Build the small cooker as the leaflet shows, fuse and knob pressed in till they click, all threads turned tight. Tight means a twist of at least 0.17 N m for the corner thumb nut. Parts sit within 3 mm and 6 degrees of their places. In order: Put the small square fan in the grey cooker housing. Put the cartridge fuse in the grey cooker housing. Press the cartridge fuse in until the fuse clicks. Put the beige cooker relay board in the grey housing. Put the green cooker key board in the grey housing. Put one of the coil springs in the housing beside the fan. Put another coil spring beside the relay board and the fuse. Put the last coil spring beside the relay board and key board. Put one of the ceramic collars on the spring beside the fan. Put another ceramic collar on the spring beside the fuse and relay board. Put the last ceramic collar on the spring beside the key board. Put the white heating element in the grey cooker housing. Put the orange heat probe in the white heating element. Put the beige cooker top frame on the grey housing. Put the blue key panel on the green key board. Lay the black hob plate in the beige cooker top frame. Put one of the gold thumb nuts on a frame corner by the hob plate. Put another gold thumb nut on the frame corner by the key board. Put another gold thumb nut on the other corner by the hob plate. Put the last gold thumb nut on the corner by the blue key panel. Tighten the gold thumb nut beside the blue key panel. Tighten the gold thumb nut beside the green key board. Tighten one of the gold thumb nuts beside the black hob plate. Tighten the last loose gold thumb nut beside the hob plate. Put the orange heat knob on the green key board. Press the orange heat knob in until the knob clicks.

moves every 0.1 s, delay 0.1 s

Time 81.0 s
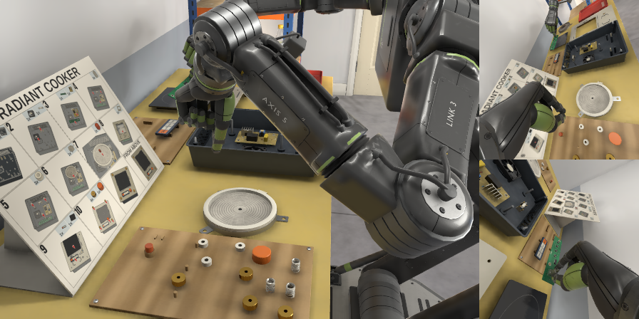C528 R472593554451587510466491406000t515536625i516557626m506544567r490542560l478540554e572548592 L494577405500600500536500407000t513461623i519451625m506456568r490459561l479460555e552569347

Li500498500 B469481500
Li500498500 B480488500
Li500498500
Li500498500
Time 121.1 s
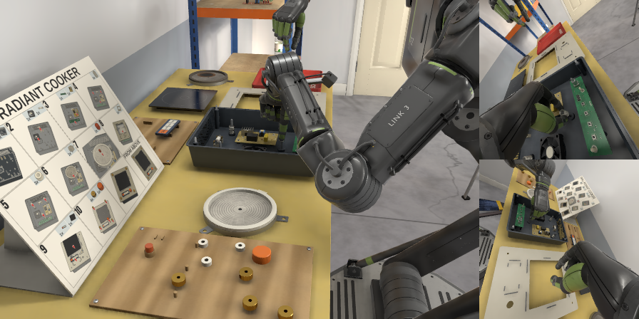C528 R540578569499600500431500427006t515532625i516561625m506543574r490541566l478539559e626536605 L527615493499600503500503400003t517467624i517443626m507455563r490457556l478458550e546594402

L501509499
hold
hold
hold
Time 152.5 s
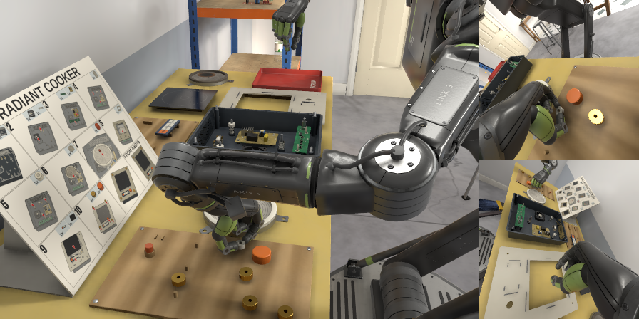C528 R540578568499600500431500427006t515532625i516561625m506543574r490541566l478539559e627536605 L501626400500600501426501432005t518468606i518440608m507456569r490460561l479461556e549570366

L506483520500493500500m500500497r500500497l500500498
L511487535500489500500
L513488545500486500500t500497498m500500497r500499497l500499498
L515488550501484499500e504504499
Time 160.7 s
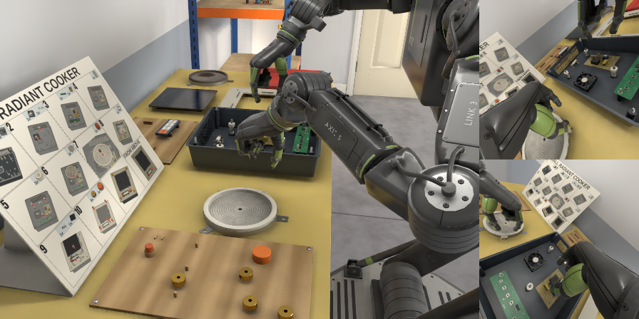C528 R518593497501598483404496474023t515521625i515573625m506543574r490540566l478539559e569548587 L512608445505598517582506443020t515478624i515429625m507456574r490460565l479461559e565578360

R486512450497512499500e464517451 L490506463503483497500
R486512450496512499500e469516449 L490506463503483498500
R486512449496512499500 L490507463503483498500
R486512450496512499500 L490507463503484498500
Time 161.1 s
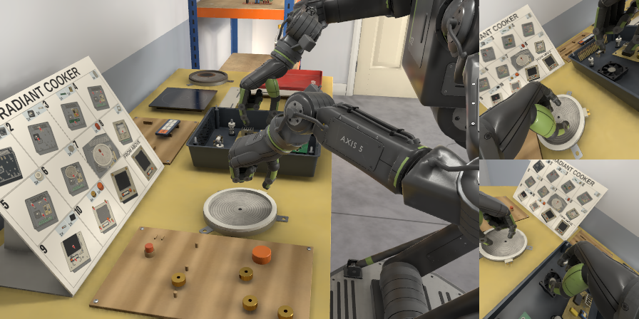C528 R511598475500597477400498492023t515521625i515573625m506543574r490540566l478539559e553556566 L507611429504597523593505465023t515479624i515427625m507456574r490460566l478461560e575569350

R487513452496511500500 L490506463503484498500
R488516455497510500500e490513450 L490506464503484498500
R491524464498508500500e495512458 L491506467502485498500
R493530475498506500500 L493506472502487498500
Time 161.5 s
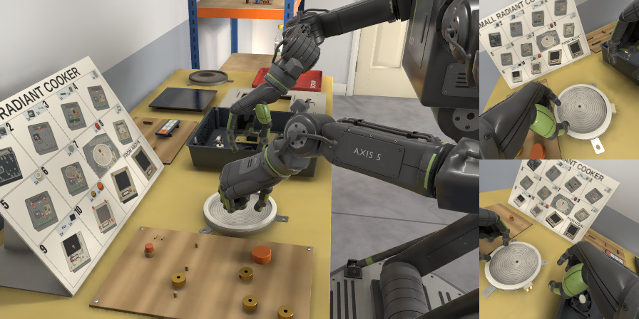C528 R504605454497596473400499508023t515521625i515573625m506543574r490540566l478539559e546563543 L502614413501596528599503488023t515479624i515427625m507456574r490460566l478461560e581560345

R496529488 L496509481501491498500
R500524496499501500500 L498511489500494499500
R501514500 L500507496
hold
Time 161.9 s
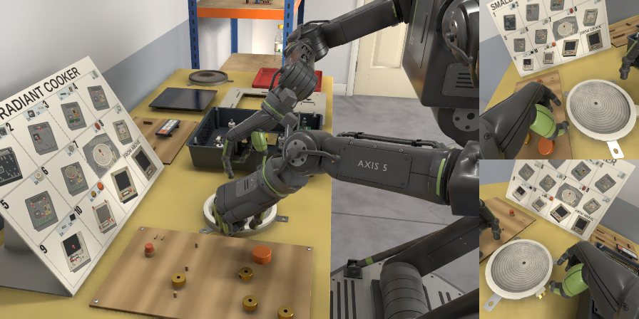C528 R503617449496596472401500512023t515521625i515573625m506543574r490540566l478539559e547569535 L500619406500595530600500501023t515479624i515427625m507456574r490460566l478461560e583558344

L501499501
hold
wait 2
R501498502
R502498502 L501498502
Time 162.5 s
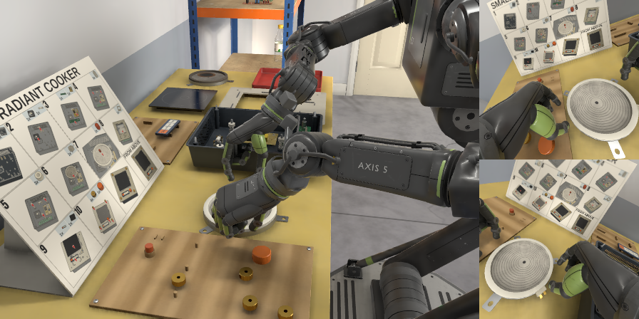C528 R503618449496596472401499512023t515521625i515573625m506543574r490540566l478539559e547570535 L500619406499596530600500501023t515479624i515427625m507456574r490460566l478461560e583559344

hold
hold
hold
R499506502500501501500 L500504501
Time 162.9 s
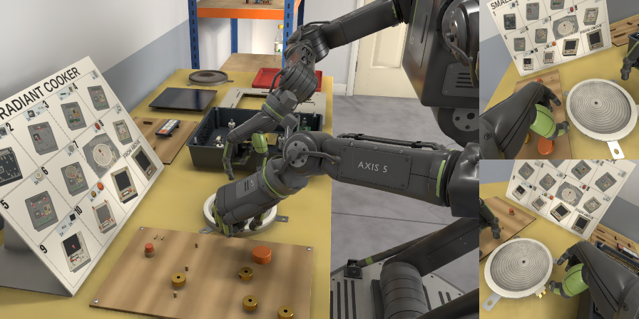C528 R503618449496596472401499512023t515521625i515573625m506543574r490540566l478539559e547570535 L500619406499596530600500501023t515479624i515427625m507456574r490460566l478461560e583559344

R497512503 L500510501499500500500
R498514502 L500511501
R500512501 L501509501
R501507500 L501505501
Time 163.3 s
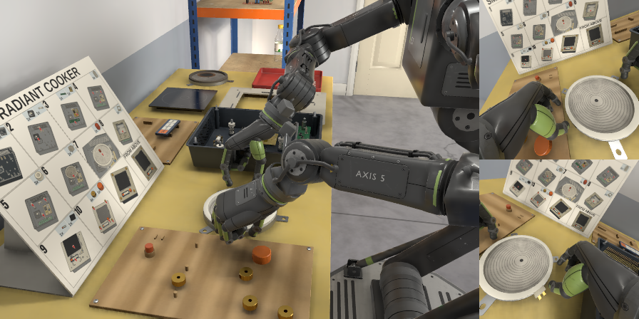C528 R502623450495596472401499513023t515521625i515573625m506543574r490540566l478539559e548572535 L500623406500596529600500501023t515479624i515427625m507456574r490460566l478461560e583562345

R501501501
Li500499501
Rl501500500
R500499500
R500499497 L502501505
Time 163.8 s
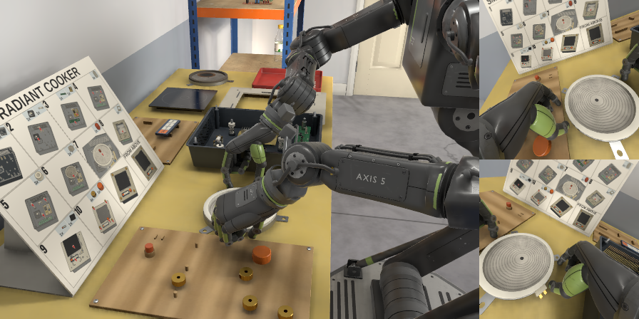C528 R502624450495596472401499512023t515521625i515573625m506543574r490540566l479539560e549573535 L500623406499596529600501501023t515480624i515428625m507456574r490460566l478461560e584563345

R500499494 L502501508i500498500
R500499493e498498492 L502501509
R500499494e498497493 L502501508
R501499495 L502501508i501498501
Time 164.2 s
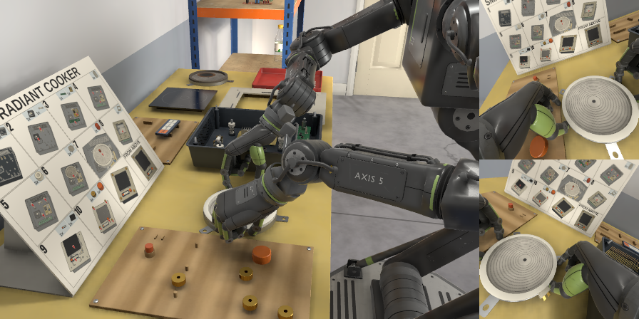C528 R502624447495596472401499513022t514521625i515573625m506543574r490540566l479539559e548573532 L500623408499596529600501501023t514480624i515427625m507456574r490460566l478461560e583566346

R501499495t502499500 L502501508t503500501
R501499496t504499500 Li501500500
Rt506499500 Lt506500501i500502500
Rt507500500i501499500 L502499504t507499500i500503499
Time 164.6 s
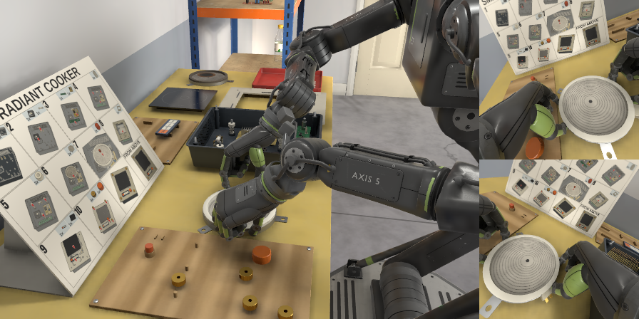C528 R501624446495596473401499513024t511520624i514574625m506543574r490540566l479539559e548572531 L500624410499596528600500501025t511480624i515424626m507456574r490460566l478461560e583568347

Rt508500500 Lt508499500
R502498496 Li501503499
R502497496t510501501 L502498504t509498501i501504500
R502493496 L502494505t506493499i501507499m500500499r500500499l501500499
R502488497t511501501 L502489505t505485497i502515497m500500497r500500497l501500497
R502486497t512501500 L502486505t506478495i503522495
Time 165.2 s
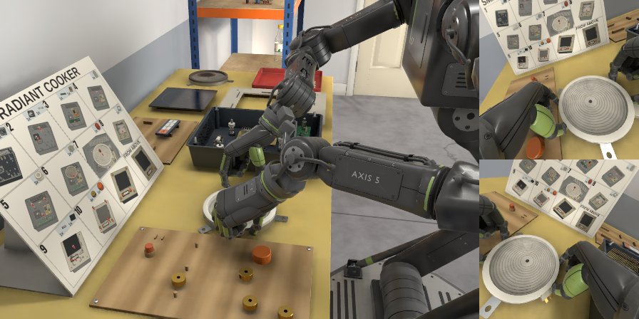C528 R501623446495596473401499513024t511520624i515574625m506543574r490540566l479539559e548572531 L500623410499596528600500501024t511479624i514425625m507456574r490460566l479461560e583567347

R503486496 L502487505t506483497i503518497m500500497r500500497
R502490496t512502500i501499500 L502491505t505490499i502512498m500500497r500500497l500500497
Rt513503500 Lt505496500i501508499m500500497r500500497
Lt505499500i501505499m500500497r500500497
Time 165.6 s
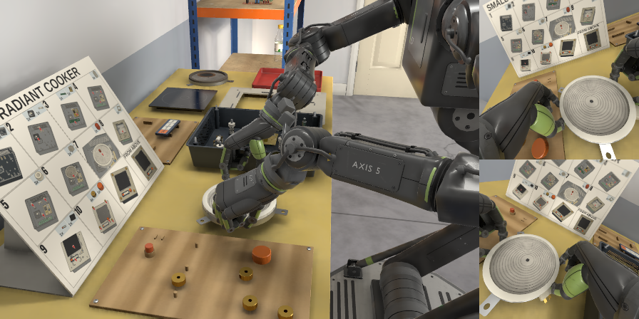C528 R501620447495596473401499513025t512518624i515573625m506543574r490540566l479539559e547570531 L500619409499596528600500501012t510471623i515431625m507456570r490460562l479461556e582565346

Rt513504500 Lt506500500i501504499m500500497r500500497l500499498
R502495496t513504500 L503497506t506502501i501502500r500499498
R502489496t514505500 L503490506t506502501r500498500
R502481496t514505499 L503483505t506502501i501502500m500500502l500500501
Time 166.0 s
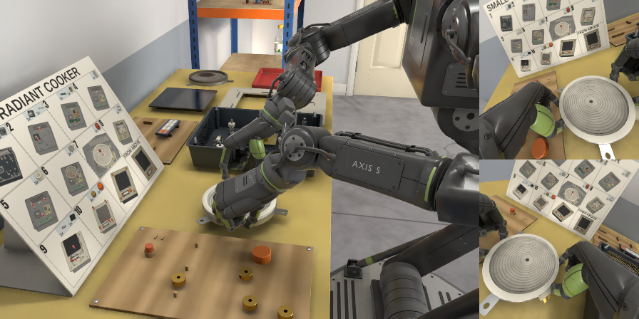C528 R501619447495596473401499512025t513519625i515574626m506543574r490540566l479539559e547570531 L500619409499596528600500501014t509472623i514429625m507456566r490460559l479460553e582564346

R501477496t514505499e495489497 L503478505t506502501i501502500r500500502l500501502
R501475496e494487497 L503477505m500500503r500500503l500501503
R501474496t514505499i500498499 L502476506t506502501m500500503
R502475496t514506499 L502476506t506502501
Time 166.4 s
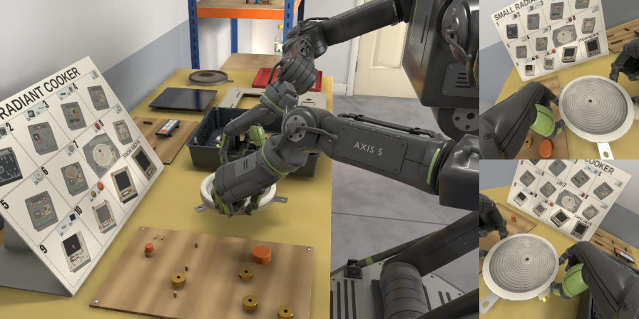C528 R501611446495596473401499512024t514519624i515574626m506543574r490540566l479539559e546566532 L500610409499596528600501501017t509473623i514427626m507456569r490459562l478461556e581559344

R502475498 L503477507t506501501r500500501l501500501
R502477501 L504478510m499500501r500501501
R502481506t505508499i501495500m500500499 L504482515t506504501i501502500
R502486510t502515497i501488498m500500497r500500497l500500498 L504487519t506500501i501505500m500500501l500500501
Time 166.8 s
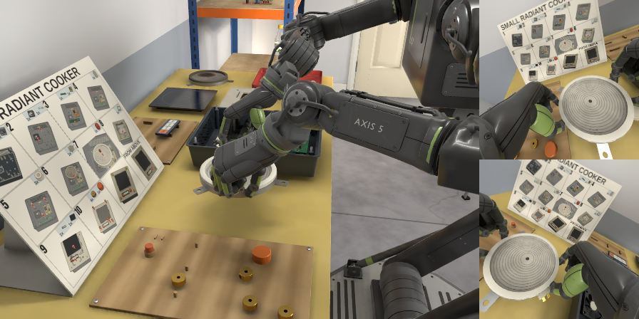C528 R502602448495596473401499512024t515519624i515573625m506543574r490540566l479539559e544563533 L500602411499596528600501501018t509474624i514426626m506457571r491459563l479461557e579554343

R502491515499500500500t502523495i502480496 L505493523t506504501i501502500m500500501r499500501
R502495518499499500500t503519496i502482496m500500497r500500497l501500497e501496517 L504496525501500500500
R503497519t505512498i502489498m500500497r500500497 L504497527
R504498518t505505500i502494499m500500497r500500497l501500498 L504498528501500500500
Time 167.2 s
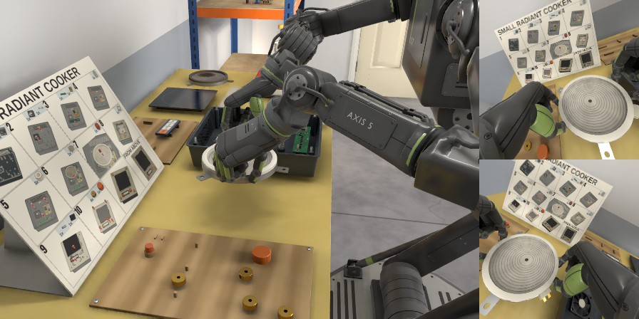C528 R502600456495596473401499512011t511529623i515567624m507543571r490540563l479539557e545561540 L501600418499596528600500502021t510478624i514426626m506457572r490460564l479461558e576561347

R504498518499499500500t505502500i501497499m500500497r500500497l500500498 L505498528
R503497518499498500500t505498501i501500500m500500497r500500497l500500498 L505498528501500500500
R503497518t505497500i501501500r500501498l500501498 L504498527
R503498518t505496501m500501499l500501499 L504498527
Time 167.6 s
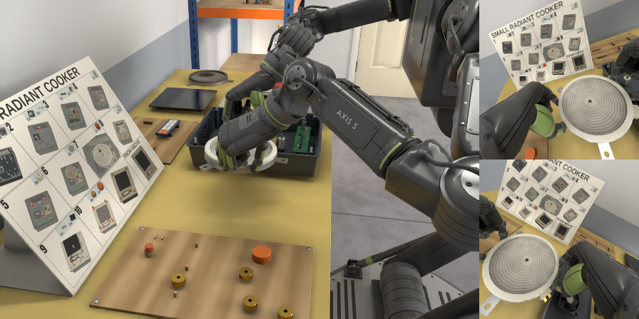C528 R502600465496596473401499512013t510528623i515569625m507543567r490540560l479539554e547561549 L501600428499596528600500503022t510478624i514426626m506457572r490460564l479461558e570571353

R503498519499498500500i501501500m500500501r500501501l500501501e506496518 L504498527501500500500
R504498519t504497501m500500502r500500502l500500502 L505498527
R504498519m500500503r500500502 L505498527
R503498518t504498500i501500500m500500503r500500502l500499502 L504498527
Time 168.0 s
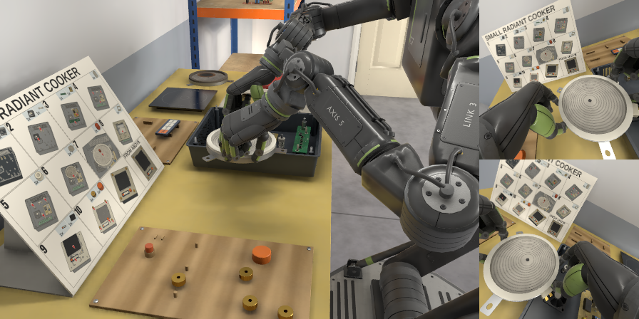C528 R503600474496596473401499511018t511524624i514572625m507544568r490541561l479540555e550560558 L502599437499596528600500504022t511478624i514426626m506457572r490460564l479461558e564579361

R503497518500498500500 L504498527501500500500
R503498518m500500502r500500502 L504498527
R503498519l501500501 L504498527501500501500
R504498519 L504498527
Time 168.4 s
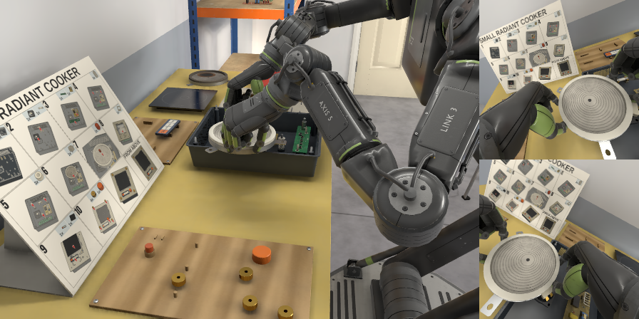C528 R503600484496596473400499510020t511523624i514573625m507543571r490541563l478539557e554560566 L503599447499596529600500505022t511478624i514426626m506457572r490460564l479461558e558584370

R503498519499498501500m500500501e511495518 L505498527501500500500
R503498518l500500501 L504498526
R503498518499498500500t504499501 L504498526
R503498518r500500501 L504498526
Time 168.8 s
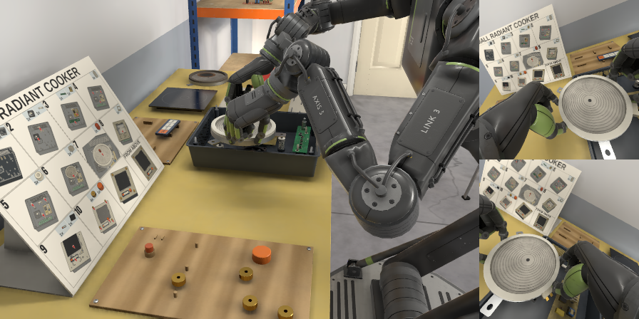C528 R504600493496596473400498509020t511522623i514573625m507543571r490541563l479540558e560558574 L504599456498596529600500506022t511478624i514426626m506457572r490460564l479461558e553589379

R503498518 L504498527501500500500
R503498518 L504498526
R503498518499498500500 L504498526501500501500
R504498518 L504498526e490502523
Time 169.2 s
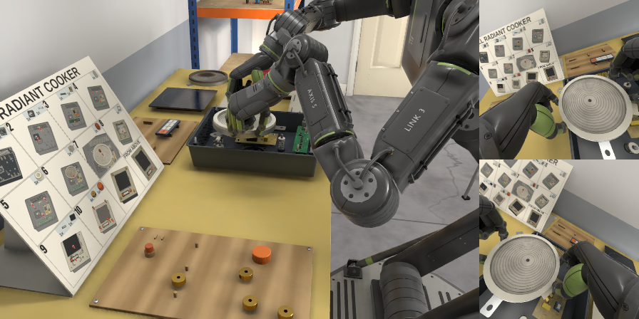C528 R504600503497596473400499508021t510522624i514573625m507543571r491541564l479540558e566557581 L505599466498596529600500507022t511479624i514426626m506457572r490460564l479461558e549591389

R504498518 L504498526501500500500e490501523
R503498517 L504499525
R502500515500498501500 L504500523501500500500
R503502512 L503503520
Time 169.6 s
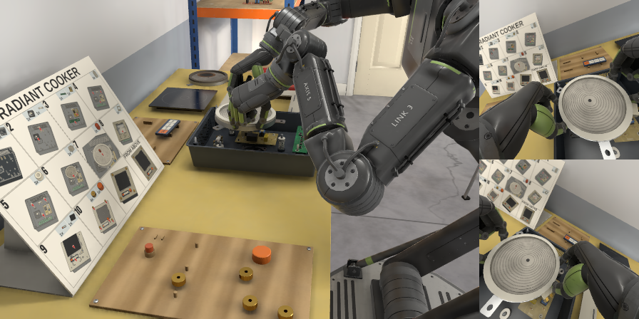C528 R505600512497596473400499507021t510522624i514573625m507543571r491541564l479540558e572556587 L506600475498596529600500508022t511479624i514426626m506457572r490460564l479461558e546592398

R503507506 L503507514
R502511501499499500500 L502511509
R502515497e501505499 L502514505
R502514495e500506498 L502515503
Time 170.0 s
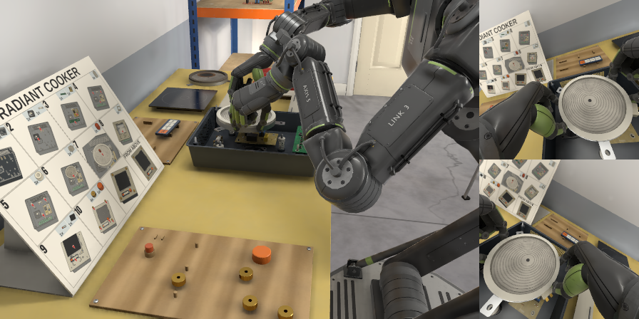C528 R505604517497596474400499506021t510522624i514573625m507543572r491541564l479540558e576556590 L506604480497596529600500508022t511479624i514426626m506457572r490460564l479461558e546594402

R502508495e499504498 L502510503
L502502503
hold
hold
R503502494499500499500 L502502502501501499500
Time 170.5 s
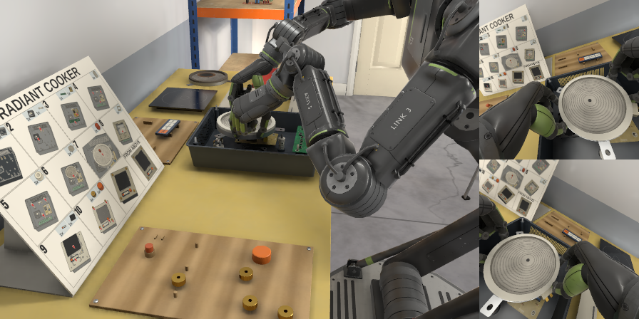C528 R505608517497596474400499506021t510522624i514573625m507543572r491541564l479540558e577558590 L507607480497596529600500508022t511479624i514426626m506457572r490460564l479461558e548595401

R504505493499502498500 L502506501501502498500
R504506493 L501507501502503498500
R504506494500500499500 L501506501
R503508494 L502507502
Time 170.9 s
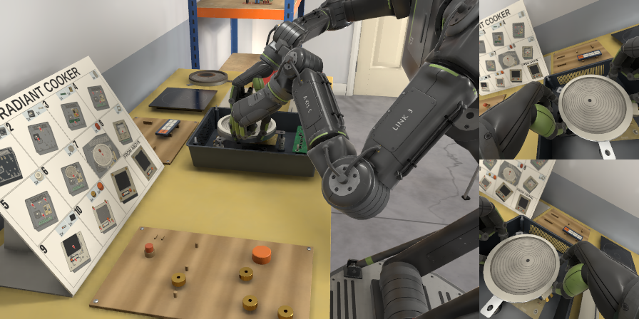C528 R506610516498596473400500509021t510522624i514573625m507543572r491541564l479540558e576559589 L507610479500596529600498506022t511479624i514426626m506457572r490460564l479461558e549596399

R502508495 L502508503
R502504495 L502505503
hold
hold
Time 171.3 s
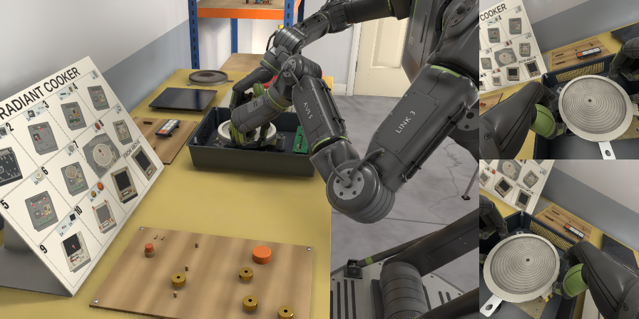C528 R506613516499597474400501509021t510522624i514573625m507543572r491541564l479540558e576560589 L507613479500596530600498506022t511479624i514426626m506457572r490460564l479461558e551597398

R502500498 L502500499
R502500501 L502500496
R501499504 L502500494t504495500i501506499
R501499506 L501499492t503499500i501502500
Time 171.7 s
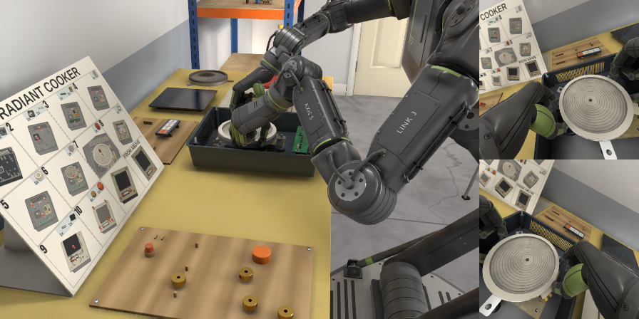C528 R507613517499596474400501508022t512521624i515573625m507543572r491541564l479540558e577560589 L507613479500595530600498505022t513479625i514427626m506457572r490460564l479461558e551597397

R501499507 L501499492
R501499506t501499500i500502501m499500503r499500502l500500501 L501499493t500503500i500497500m500500502r500500502l500500501
R500499505 L501499494
R500499504r500499501 L500499495m500500502l500500501
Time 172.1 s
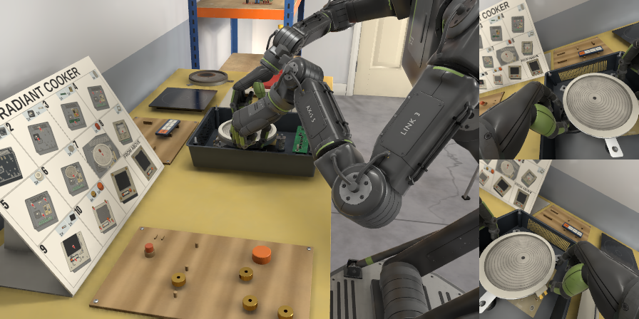C528 R507613519499596473400501508021t515521624i515572625m507543572r490541565l479540558e579560591 L507613476500595530600498505020t515478625i515428626m506457572r490460564l479461558e552596394

R501499502 Lt500501500
L501499499
hold
hold
hold
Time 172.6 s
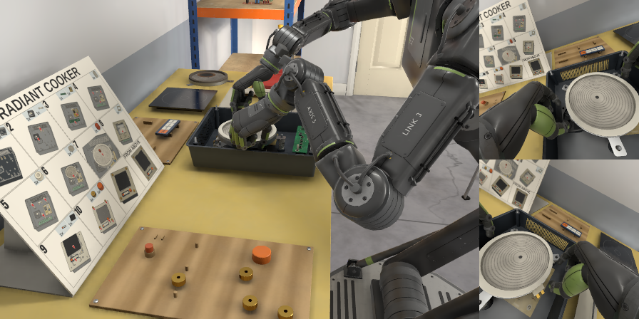C528 R507613520499596473400501508023t515520625i515574626m506543574r490540566l479540559e580559591 L507613475501595530600498505023t515479625i515427625m506457574r490460566l478461559e553596393

hold
R501499499 L500499499
R501499498 L500499498
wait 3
R501495499 L501489499e493495501
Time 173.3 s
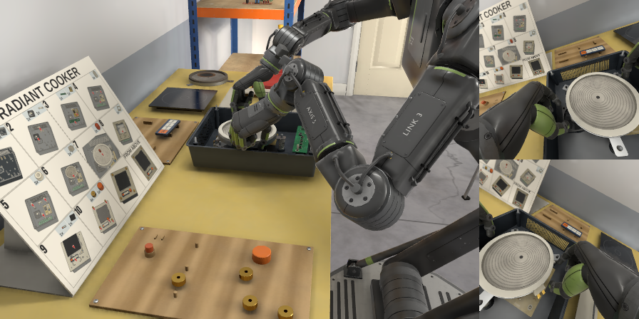C528 R507613520499596473400501508023t515520625i515574626m506543574r490540566l479540559e579560591 L507613474500595530600498505023t515479625i515427625m506457574r490460566l478461559e553596393

R501491499 L501478499e488492503
R500489500 L501475500
R501490500 L501478500
L501487500
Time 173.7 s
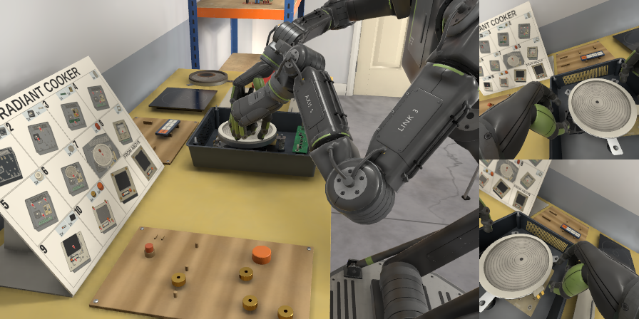C528 R507610520499596473400501508023t515520625i515574626m506543574r490540566l479540559e579558591 L507605474500595530600498505023t515479625i515427625m506457574r490460566l478461559e549594394

L501495500
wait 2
Lt500501500i500498500
Lt500508501i499490501
Lt500519501i499481501
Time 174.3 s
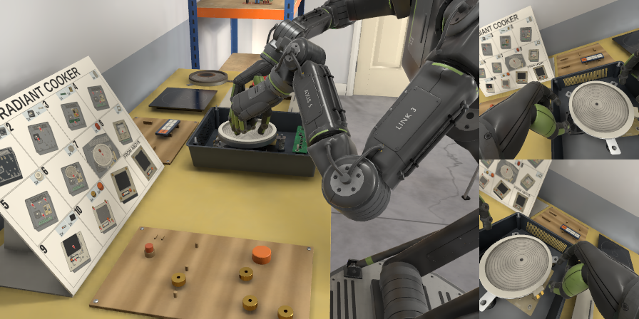C528 R507609520499596473400501508023t515520625i515574626m506543574r490540566l479540559e579558592 L507603474500595530600498505024t515480625i515426625m506457574r490460566l478461559e548593395

Lt500526500i500473499
Lt501521499
Lt500516497i501487497
hold
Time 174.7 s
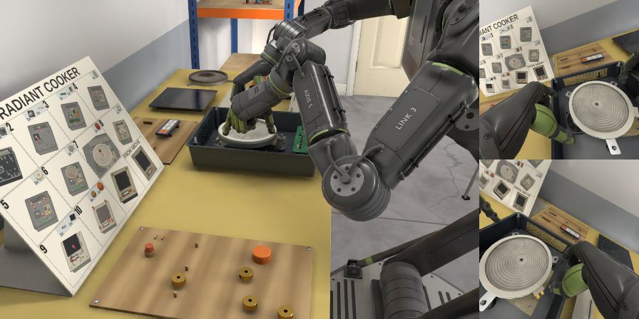C528 R507609520499596473400501508023t515520625i515574626m506543574r490540566l479540559e579558592 L507603474501595530600498505064t515506625i515398625m506457574r490460566l478461559e548593395

hold
hold
R502491502500499500500 L497494492499503500500t500489501i500512501
R505483507501497501500 L492491484498505501500
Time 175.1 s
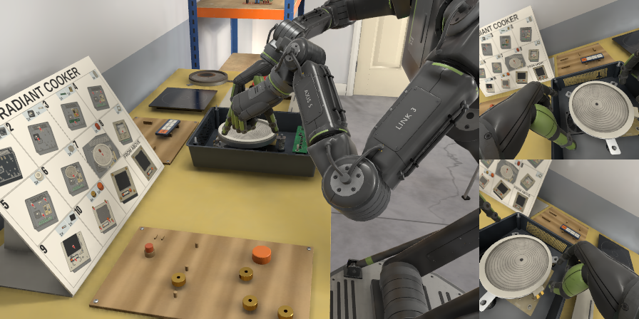C528 R507609520499596473400501508023t515520625i515574626m506543574r490540566l479540559e579558592 L507603474501595530600498505070t515512623i515397625m506457574r490460566l478461559e548593395

R510480514503493502500 L485496473497509502500t500487501i500512499
R515482519504489501500e520480516 L480504464497513502500t500490496i500510490
R517482524504486501500 L477508457497515502500t500488490i500512483
R518481526504485502500 L476509455496515502500t501487483i501510484
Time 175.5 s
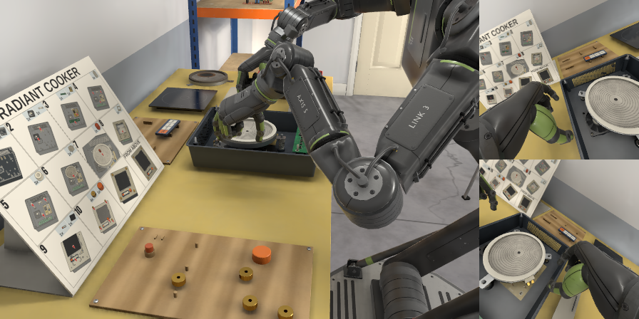C528 R512602527500597478400499496023t515520625i515574626m506543574r490540566l479540559e585552596 L499603461503597525599500489044t515495623i515416620m506457574r490460566l478461559e549588384

R519481528504485502500 L475509455496515503500t501491486i501509491
R519481528504486502500 L475508456496515503500t501489491i502510497
R519480528504485502500 L475509455496515503500t501490497i501505500
R519480527505485502500 L475509455496515503500t501491499i501505500
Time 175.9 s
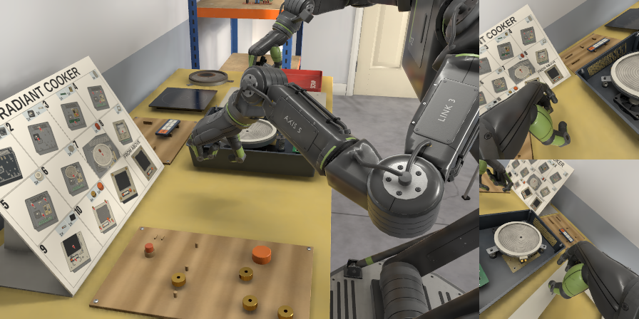C528 R520594539502599484403498474023t515520625i515574626m506543574r490540566l479540559e599544603 L488607442504598518594502467024t517481607i517429608m506457574r490460566l478461559e554579367

R519481527505485502500 L475509455495515503500t500498499i500503500
R519481528505485502500 L475508455495516503500
R519481528504485502500 L475509455495516503500t500501500
R519481527504485501500 L476509456496516503500t500501500
